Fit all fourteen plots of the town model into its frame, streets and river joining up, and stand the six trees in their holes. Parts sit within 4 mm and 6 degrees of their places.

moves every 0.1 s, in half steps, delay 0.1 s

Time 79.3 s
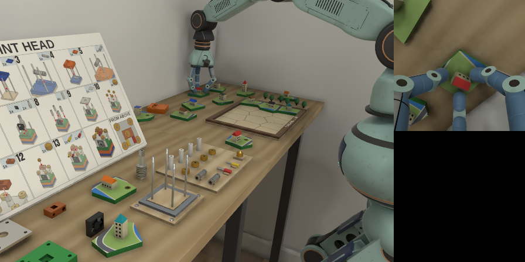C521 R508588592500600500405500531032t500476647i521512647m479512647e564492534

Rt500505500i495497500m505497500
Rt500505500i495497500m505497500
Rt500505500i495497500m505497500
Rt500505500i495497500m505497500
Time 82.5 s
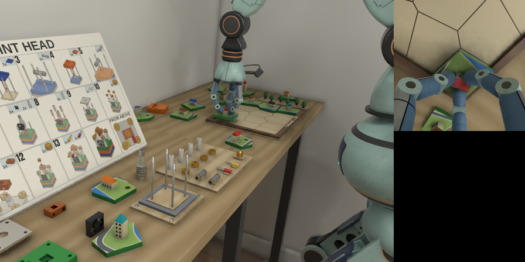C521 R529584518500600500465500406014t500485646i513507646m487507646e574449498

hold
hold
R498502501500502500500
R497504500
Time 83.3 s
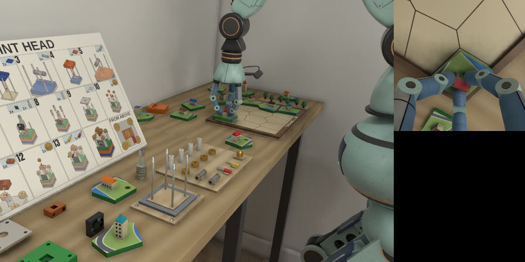C521 R528585518500600500465500406014t500486646i513508646m487508646e573450499

R496510498
R497508500m511497495
hold
R500502500
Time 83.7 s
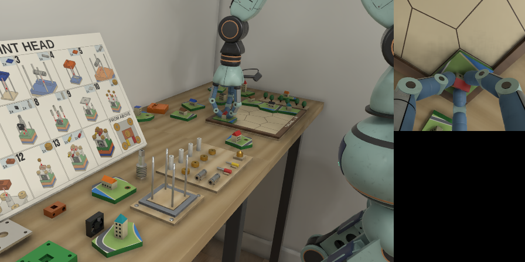C521 R528587518500600500465500406014t500486646i514508646m487508646e572451499

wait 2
Rt500503499i494498498m505498498
Rt500501500i499500500m501500500
Rt500498500i502501500m498501500
Rt500496500i504502500m497502500
Rt500492500i506504500m493504500
Rt500493500i506504500m493504500
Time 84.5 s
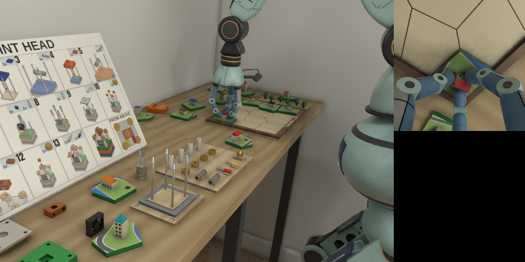C521 R528587518500600500465500406020t500483646i517509647m485509647e572451499

Ri503502500m495502500
Ri501501500
R500490500
R500468500
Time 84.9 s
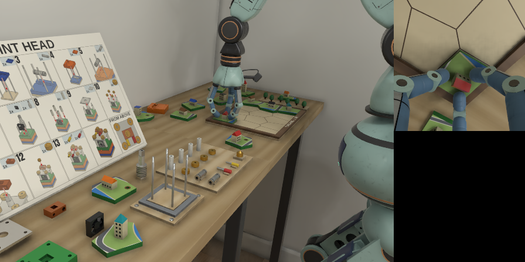C521 R528587518500600500465500406031t500477646i521512647m479512647e572451499

R499442506500508500500
R500420516500520500500
R499426540500532500500
R499452571500542500500
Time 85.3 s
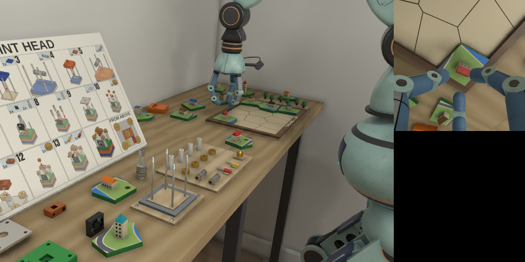C521 R528575519500600500458500409031t500477646i521512647m479512647e579445497

R499478591500552500500
R499494594500556500500
R499498594500560500500
R499498591500560500500
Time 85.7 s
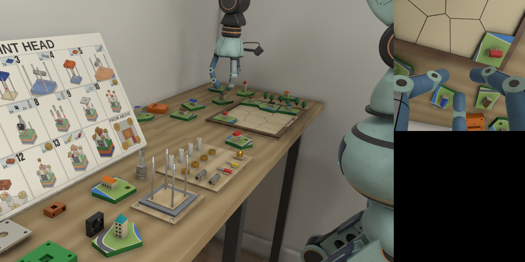C521 R528568537499600500427500431031t500477646i521512647m479512647e581446502

R500498588500562500500
R500498585502562499500
R499498584502562499500
R498500587500564500500
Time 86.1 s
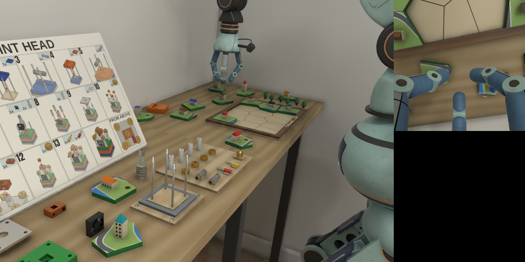C521 R528568559500600500403500478031t500477646i521512647m479512647e579453514

R498500587501564502500
R500498588503564500500
R500498588500564500500
R498498589500562500500
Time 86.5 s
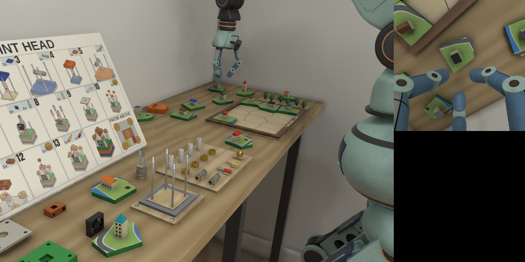C521 R528568576500600500402500520031t500477646i521512647m479512647e578459521

R498498592500560500500
R499498594503558500500
R500500595503554500500
R499498591500546500500
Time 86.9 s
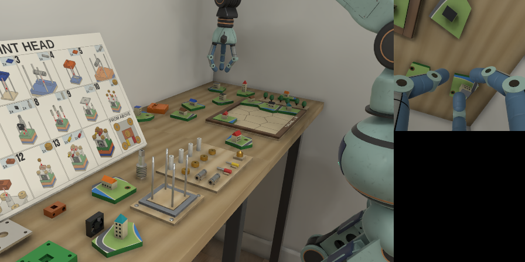C521 R528567599500600500425500566031t500477646i521512647m479512647e576475536

R498500579500534500500
R498500558501522502500
R498498535503512500500
R499498514503504500500
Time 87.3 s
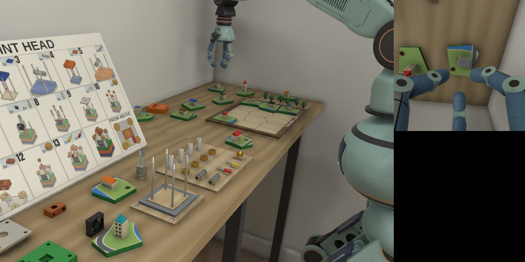C521 R528567614500600499443500582031t500477646i521512647m479512647e576489544

hold
hold
R499518498500490500500
R497536497500480500500
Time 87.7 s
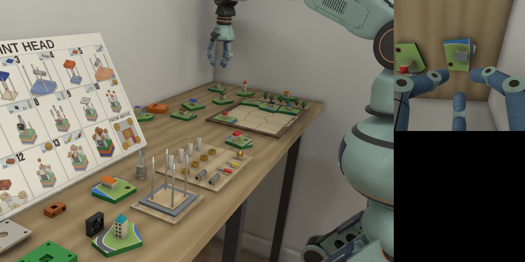C521 R528567615500600501443499582031t500477646i521512647m479512647e576490544

R496554495500464500500
R495562494500454500500
R496566495500458500500
R497558497500470500500
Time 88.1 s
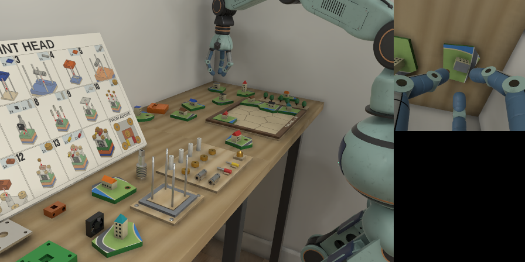C521 R527578614500600500425500566031t500477646i521512647m479512647e575493545

R499544498500484500500
R500530500
R500516500
hold
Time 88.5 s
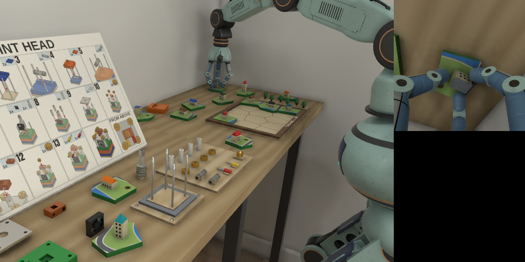C521 R527588614500600500416500554031t500477646i521512647m479512647e574498546

hold
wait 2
Rt500504501i495497500m505497500
hold
Rt500504500
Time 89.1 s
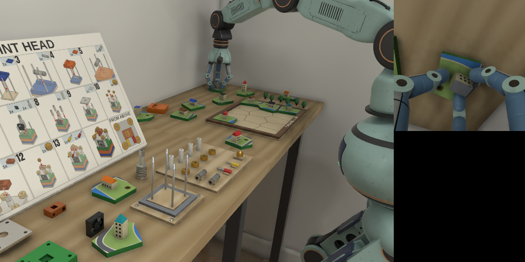C521 R527588614500600500416500554030t500477646i520512647m480512647e574499546

Rt500506500i495497500m505497500
Rt500506500i495497500m505497500
Rt500505500i495497500m505497500
Rt500502499i496498498m504498498
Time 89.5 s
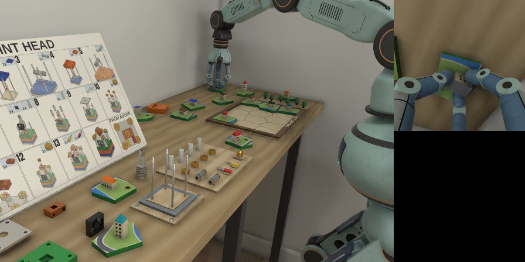C521 R527588614500600500416500554017t500484647i515508648m485508648e574499546

Rt500504497i492496495m508496495
R500498500t500507496i489494493m511494493
R500478500i490495494m510495494
R500454500500498500500
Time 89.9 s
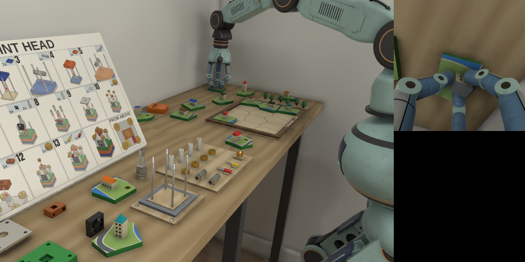C521 R527588614500600500416500554015t500485646i514507646m486507646e574498545

R502428490500490500500
R504414476500480500500
R508430444500468500500
R512462413500458500500
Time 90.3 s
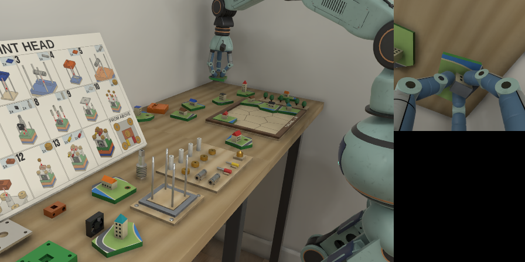C521 R528572610500600501411500545015t500485646i513507646m486507646e576482540

R513482396500450500500
R516496396499446498500
R516500399499444498500
R514500401499444498500
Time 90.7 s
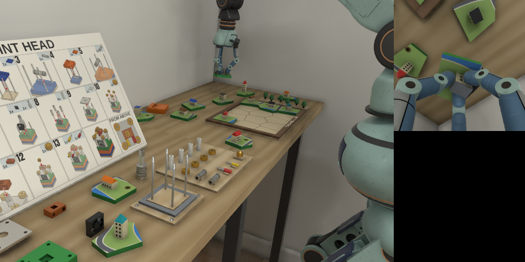C521 R530569590500600501401499512015t500485646i514507646m486507646e578466529

R514500401499442498500
R514500403497442500500
R514500403497442500500
R514500403499442498500
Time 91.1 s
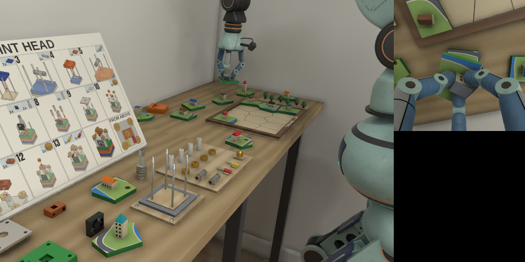C521 R533569566499600501407500463015t500485646i514507646m486507646e581452514

R514500401499442498500i490497496m510497496
R515500398500446500500
R515504395500450500500
R515514398499454498500
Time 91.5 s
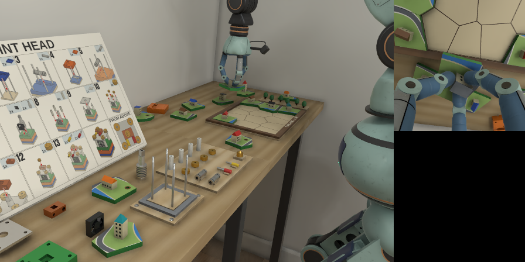C521 R536569543499600501431500428015t500485646i514508647m486508646e585444503

R510542424499464498500
R506566454497476500500
R502564480497488500500
R501546494
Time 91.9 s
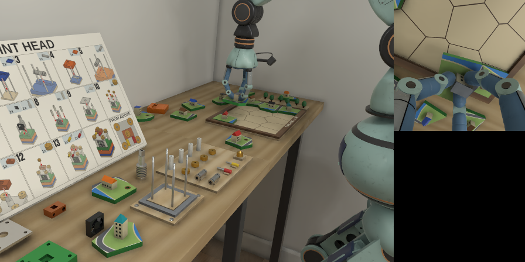C521 R538578529500600501449500414015t500486646i514508647m486508647e582445501

R502522499
R500506500
hold
hold
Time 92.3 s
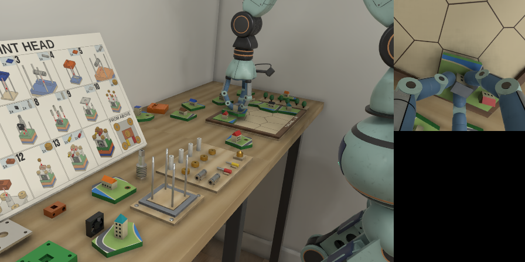C521 R538584528500600500451500413015t500486646i514508647m486508647e578448503

R501502502
R501504504
R501504504500498500500
R500504503
R500506500
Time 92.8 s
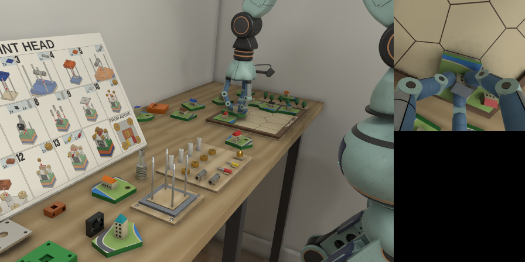C521 R538585529500600500451500413015t500486646i514508647m486508647e578449504

R500508500
R498510501
R498510501i489496495m511496495
R498508501
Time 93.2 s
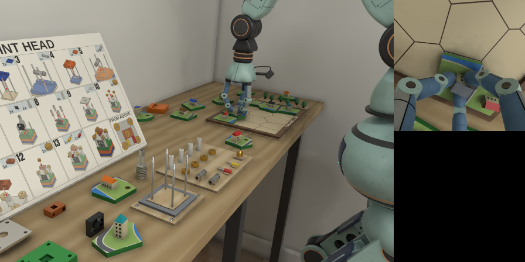C521 R538586529500600500451500413015t500486646i514508647m486508647e577450504

hold
R500502500
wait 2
Rt500504498i492497496m508497496
Rt500501500i497499499m503499499
Rt500499500i501501500m499501500
Rt500497500i503502500m497502500
Rt500495500i504503500m496503500
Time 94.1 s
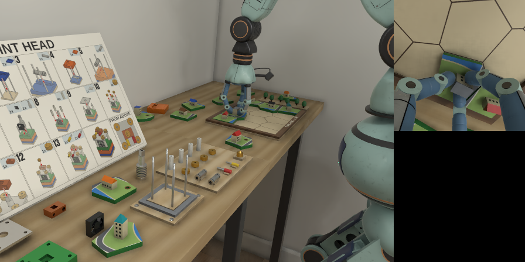C521 R538587529500600500451500413017t500485646i515509647m485509647e576450505

Rt500492500i507504500m494504500
Ri507504500m493504500
Ri506503500m494503500
R500496500
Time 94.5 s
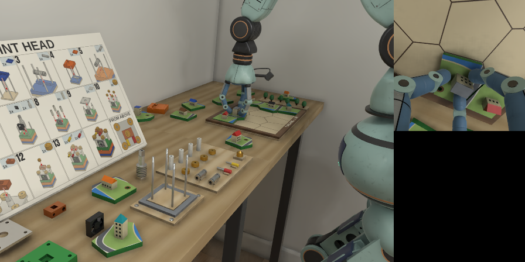C521 R538587529500600500451500413030t500477646i520512646m480512646e576450505

R500478500i500499500m499500500
R501454502m502499500
R509428511i498499500
R524414527m502499500
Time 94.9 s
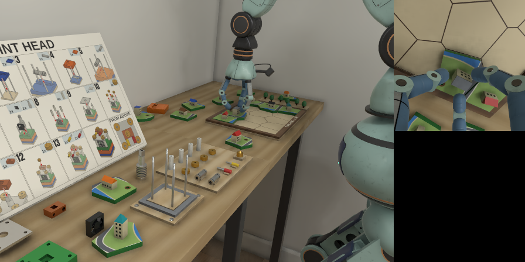C521 R538580530500600500451500413034t500476646i522512646m478513646e582445502

R551438553500504500500
R573472577500510500500
R574492581500528500500
R568500574500548500500
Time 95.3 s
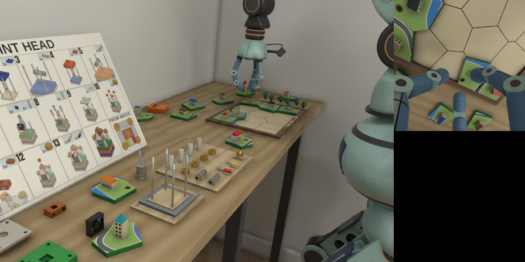C521 R551569543499600500446500416032t500476646i521512646m479512646e592440503

R563502567500560497500
R559500563500566497500
R555500561502570499500
R552500558502570499500
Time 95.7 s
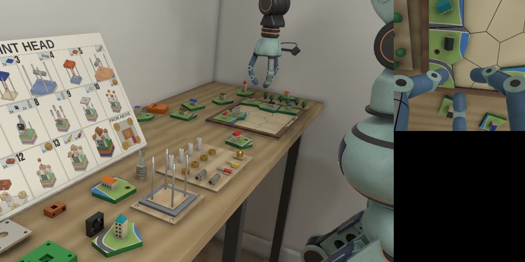C521 R565569557499600500414499449032t500476646i521512646m479512646e596441509

R551500556500572500500
R551500553500570500500
R550502555500570497500
R551500556500572497500
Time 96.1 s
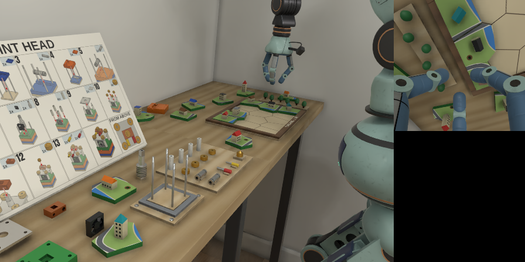C521 R576569569499600500400499502032t500476646i521512646m479512646e600443516

R551498559500570500500
R553498562500568500500
R549496563502560499500
R543492563502552499500
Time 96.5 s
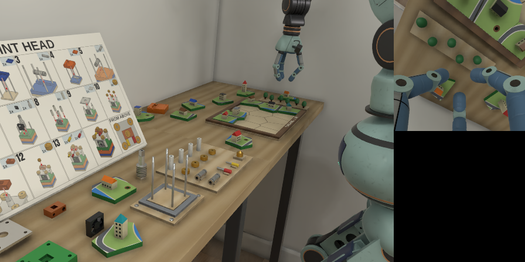C521 R588569583500600500414500552032t500476646i521512646m479512646e604446523

R532492552500536500500
R520494538500520500500
R510498518502510499500
R502500506
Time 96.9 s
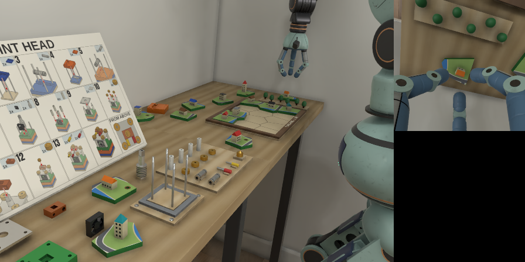C521 R594567593500600500429500571032t500476646i521512646m479512646e606448527

hold
hold
R499510506502490499500
R500522510503476497500
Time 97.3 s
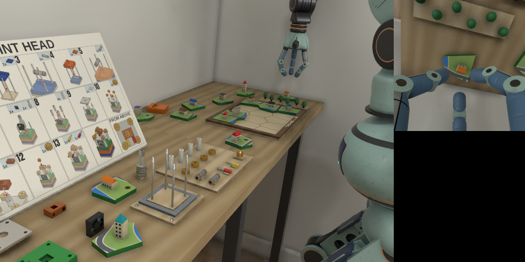C521 R594567593500600500429500571032t500476646i521512646m479512646e606449528

R503534516505460496500
R502540519506446495500
R501544520508438494500
R502546519506438492500
